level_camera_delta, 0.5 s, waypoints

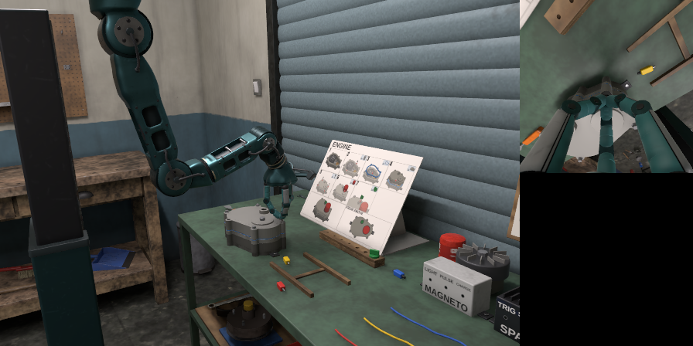R 44 411 1169, -1 100 0, -68 -1 -73, 0, tips 0 -8 153, 6 4 151, -7 4 152. Base. Camera 520, -1 24 97, 100 5 0

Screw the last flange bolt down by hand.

R500498499500403500501t500504498i496498498m503499499 B500500500
